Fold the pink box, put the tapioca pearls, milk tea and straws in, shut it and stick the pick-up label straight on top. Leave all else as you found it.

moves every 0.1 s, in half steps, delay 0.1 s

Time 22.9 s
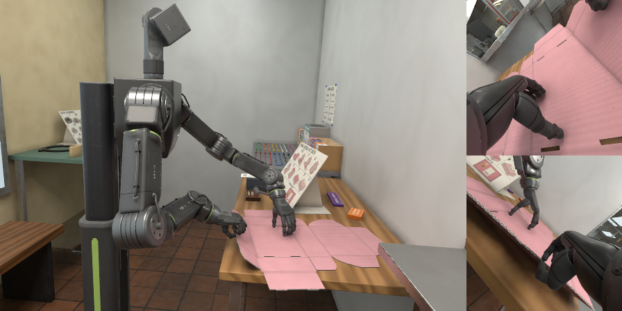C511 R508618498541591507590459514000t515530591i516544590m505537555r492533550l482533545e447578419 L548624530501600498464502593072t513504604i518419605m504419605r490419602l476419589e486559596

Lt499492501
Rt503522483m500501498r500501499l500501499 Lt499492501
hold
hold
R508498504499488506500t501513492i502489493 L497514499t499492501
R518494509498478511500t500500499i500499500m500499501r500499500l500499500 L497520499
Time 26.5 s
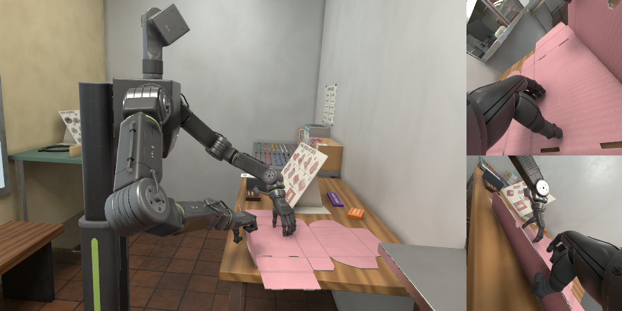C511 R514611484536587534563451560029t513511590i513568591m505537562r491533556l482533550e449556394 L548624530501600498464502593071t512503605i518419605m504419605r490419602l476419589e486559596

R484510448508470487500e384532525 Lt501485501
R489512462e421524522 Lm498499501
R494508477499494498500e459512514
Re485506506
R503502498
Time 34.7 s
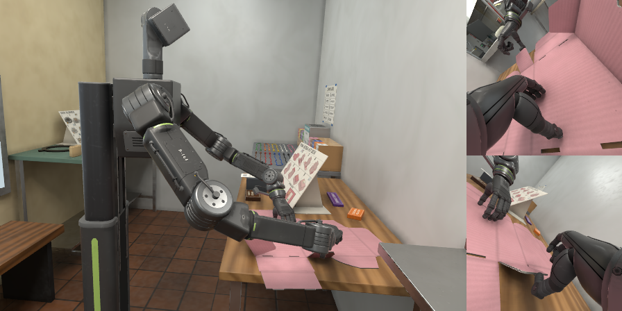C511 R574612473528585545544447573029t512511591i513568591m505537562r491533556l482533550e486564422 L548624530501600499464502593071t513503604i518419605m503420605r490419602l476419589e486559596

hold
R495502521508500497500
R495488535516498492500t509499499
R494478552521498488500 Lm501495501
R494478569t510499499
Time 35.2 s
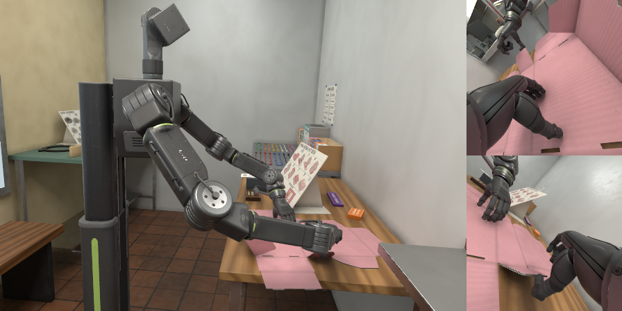C511 R574610475529583548543444571030t512510591i513568591m505537562r491533556l482533550e486565422 L548624530501600499464502593071t513503604i518419605m503420605r490419602l476419589e486559596

R496492583506500498500t509498499
R496510594490500507500
R495528600477502516500
R500528597469502519500t504496500 Lt501484501
R499536588466502521500t502497499
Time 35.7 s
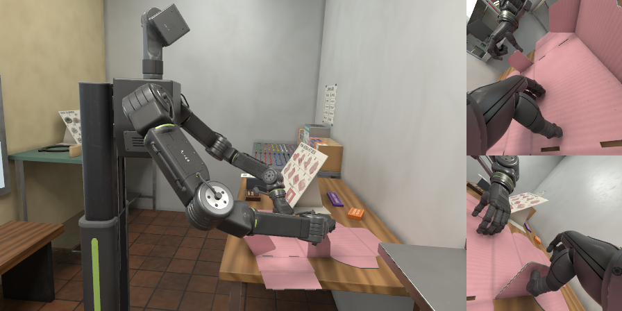C511 R574610491527585545543447573030t520510591i513568591m505537562r491533556l482533550e490564426 L549624530501600499463502593070t513502605i518419605m504418605r490419602l476419589e486559596

R498550579464500522500t500498499e560466549 Lm499497500
R499548559468500517500t498499499
R500534536t497500499 Lt500485501
R503506498t496500499 Lm499497501
R504476456t496501499
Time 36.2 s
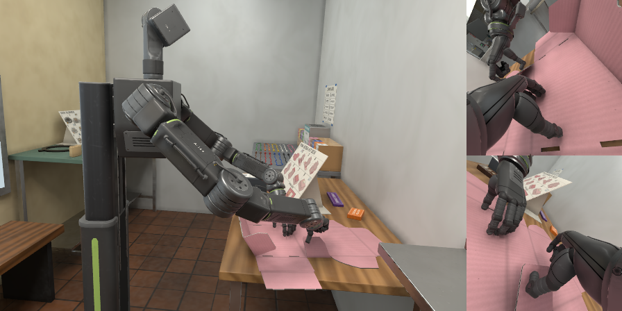C511 R573618503517595528549468581031t519509591i513568591m505537562r491533556l482533550e498559433 L548624530501600499463501593070t513502604i518419605m504418605r490419602l476419589e486559596

R506460416t495501499
R506460392t495501499 Lm499498501
R507462382t496501499 Lt500485501
R504458381t498500500
R488462387498498501500
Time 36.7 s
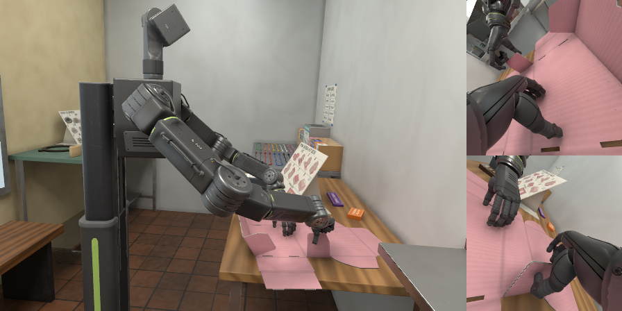C511 R574611487517595527549469582029t512511590i513568591m505537562r491533556l482533550e495555420 L548624530501600499463502593071t513502604i518419605m503419605r490419602l476419589e486559596

R465478388497492502500t501500500 Lt500485501
R441500392495488503500
R424518392495486503500
R415526393495484503500
R410530392495482503500 Lt499485501
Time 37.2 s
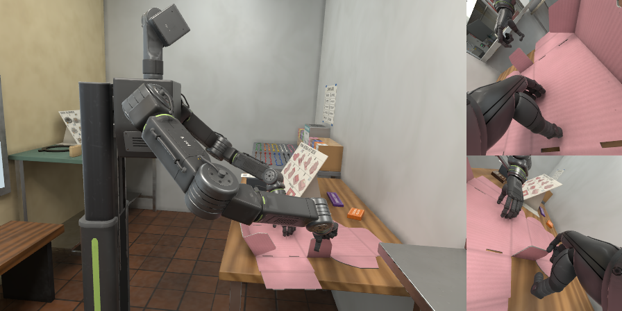C511 R565609465514596525545471585029t513511590i513568591m505537562r491533556l482533550e484552406 L548624530501600498463502593071t513502604i518419605m503419605r490419602l476419589e486559596

R414534394493482504500
R417540399492484506500 Lt499486501
R433554415488486508500
R454574437481492511500
R476574461480494509500
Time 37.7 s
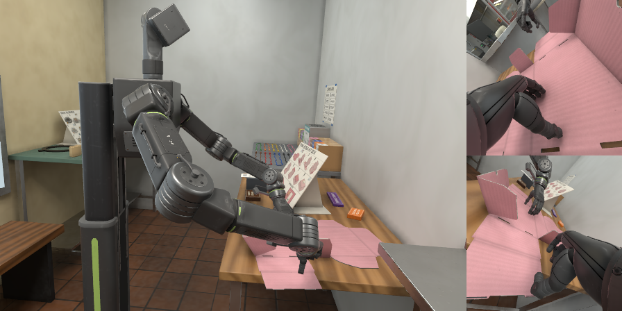C511 R549616446509597521536477590029t513511590i513568591m505537562r491533556l482533550e474550398 L548624530501600498463502593071t512502604i518419605m503419605r490419602l476419589e486559596

R490554478483498507500
Lt500487501
R501512497
hold
hold
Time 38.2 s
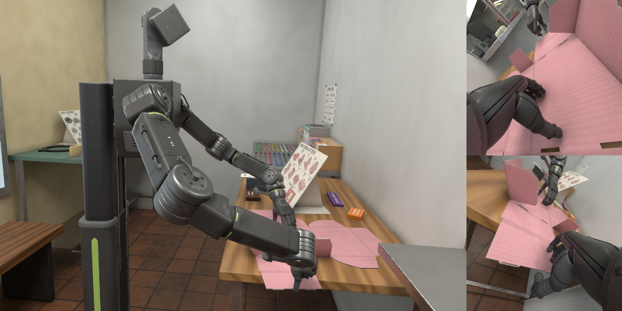C511 R547625442505599513536486592029t513511590i513568591m505537562r491533556l482533550e475551400 L548624530501600498463502593071t512503604i518419605m503419605r490419602l476419589e486559596

hold
Lm500497501
hold
Lt499487501
R503502501 Lt499488501
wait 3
R500504500512500497500
R499508498522500493500
R499512498531500489500 Lt500488501
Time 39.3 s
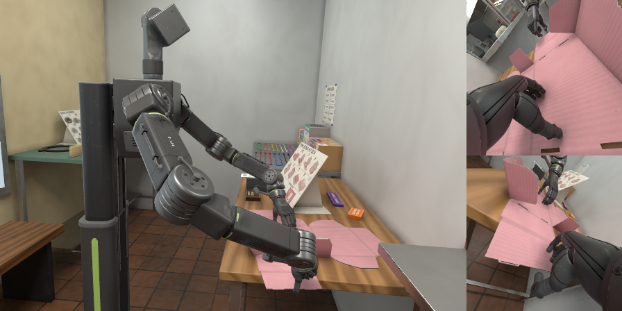C511 R547625442506599515536484592029t513511590i513568591m505537562r491533556l482533550e475552400 L548624530501600498463502593071t513503604i518419605m503420605r490419602l476419589e486559596

R499514498533500487500
R501520504527500489500 Lm500496500
R500524514
R500520532
R499512544 Lm500496501
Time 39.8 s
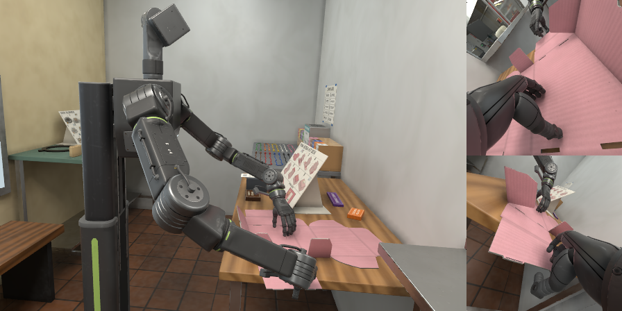C511 R547628444512594532534466588029t513511590i513568591m505537562r491533556l482533550e474558404 L548624530501600499463502593071t513503604i518419605m503420605r490419602l476419589e486559596

R500496539
R500478529498500501500
R500454517492500503500 Lm500495501
R498432516489500505500
R500410522497500502500
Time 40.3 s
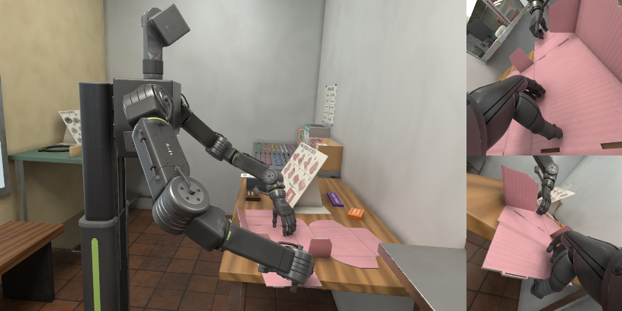C511 R547625449512595530534467588029t513511590i513568591m505537562r491533556l482533550e473556402 L548624530501600499463502593071t513503604i518419605m503420605r490419602l476419589e486559596

R498394533508502497500
R497384548522502493500
R497378563528504488500
R495384578533506487500
R493394592534506486500
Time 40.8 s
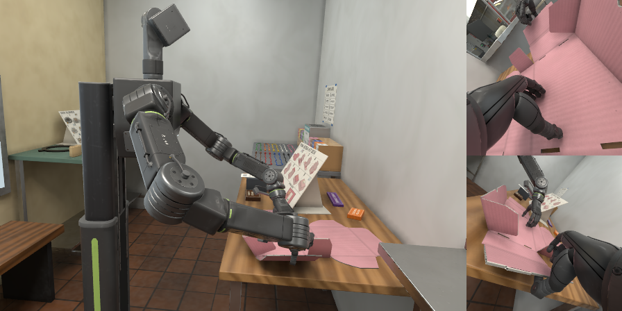C511 R547604457516592537534460585029t513511591i513568591m505537562r491533556l482533550e470548395 L548624530501600499463502593071t513503604i518419605m503420605r490419602l476419589e486559596

R492410605537506487500
R493426614536506485500
R492444619534506486500
R492464624530506487500e504556541
R493484625520508491500e517552546
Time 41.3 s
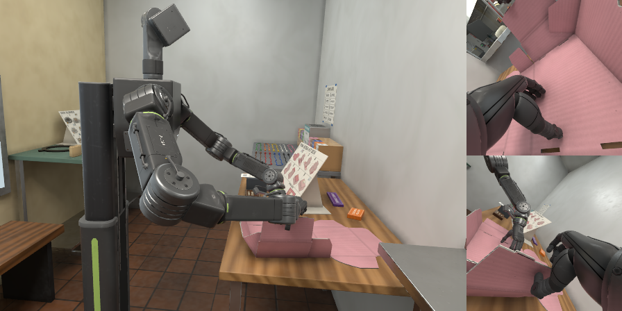C511 R545589478526579555533439572029t513511591i513568591m505537562r491533556l482533550e469553398 L548624530501600499463502593071t513503604i518419605m503419605r490419602l476419589e486559596

R495502627 Lm500494501
R496522614506506498500
R496538597502504499500
R496554575498504501500 Lt501488501
R497562560492502503500 Lm500494501
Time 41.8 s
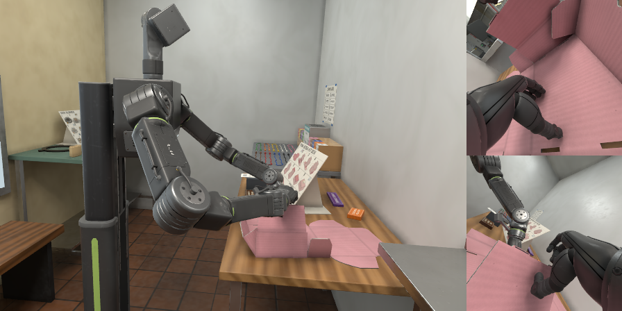C511 R545590500530574560533433566028t513511590i513568591m505537562r491533556l482533550e475560407 L548624530501600498463502593071t513503604i518419605m503419605r490419602l476419589e486559596

R499566542491500504500t500499500
R500564529489500505500
R501550516 Lm499495501
R502526506
R504480488t500497500
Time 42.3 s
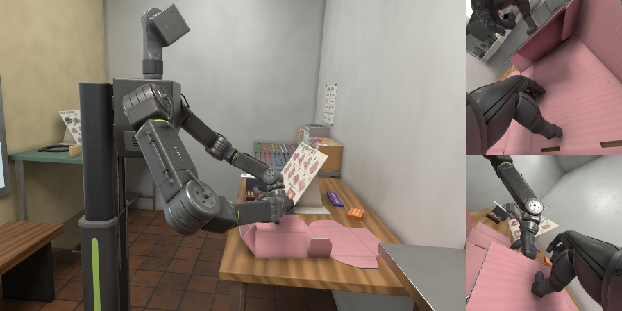C511 R544601507528578555535438570027t513513590i513568591m505537562r491533556l482533550e479562412 L548624530501600498463502593071t513502604i518419605m504419605r490419602l476419589e486559596

R504434471498500501500
R506404445497500502500t500496500
R507394425493500504500
R507400408484500508500
R509412402477500513500e509352431
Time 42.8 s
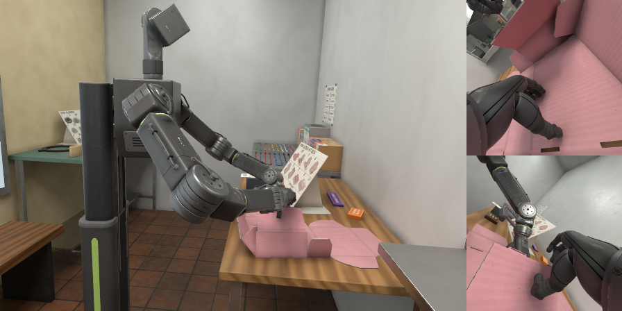C511 R545589499528580553536440572030t513509591i513568591m505537562r491533556l482533550e483545401 L548624530501600498464502593071t513503604i518419605m503419606r490419602l476419589e486559596

R508438422479500512500e502390453
R505464451t500501500e496436473
hold
Rt500502500
hold
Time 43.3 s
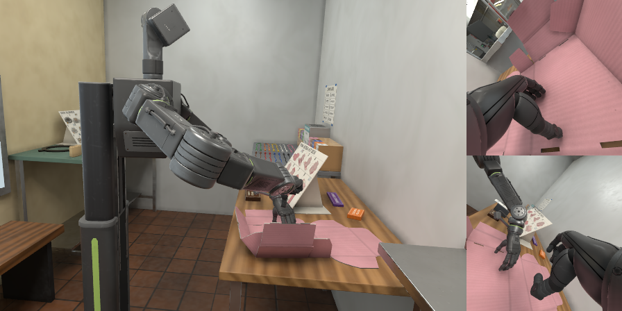C511 R545579488523586545539450577030t513510591i513568591m505537562r491533556l482533550e484531395 L548624530501600498464502593071t513503604i518419605m503419606r490419602l476419589e486559596

hold
Ri500500501
Rt501499503i500502505m500500504
Rt501493509i501509511m499501517r500498510l501498505
Rt501485512i502516512m498519535r499507531l501500521 Lt501489502m500495500
Rt499481509i503515508m498546538r497537545l498520538
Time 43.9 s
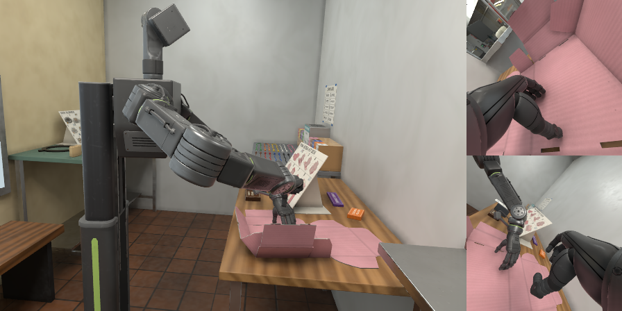C511 R545579487523587544539450577036t514507597i513575600m505536573r491532561l482531553e484530395 L548624530501600498464502593071t513503604i518419605m503419606r490419602l476419589e486559596

Rt499485504i504511502m499546525r498552536l494546534
Rm500535508r499545516l494550516
Rm500516500r501524501l496537497 Lt501488501
Rr500512498l500513495 Lm499494500
Rt500502501i500495501m500497500r500501499l500501500 L496514501
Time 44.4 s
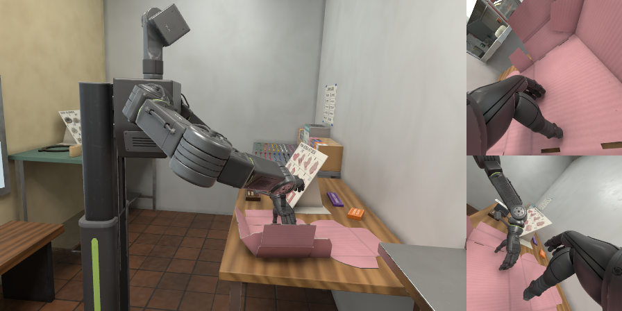C511 R545579487523587545539450577081t513490603i517589604m503588606r489585603l476583588e484530395 L549624530501600499463502593071t513503605i518419605m504419605r490419602l476419589e486559596

Rt500508501i500493501m500496500r500498499l500501500 L496478498
R501502502t500505501i500493501m500496500l500498501 L496440498
R502508511497502502500t500505501m500496500r500496500 L496422498496500498500m500497500
R497514524493502504500r500497500 L494420502t500504500m501503500
R494520541491504508500 L491436504t499509499m501505500
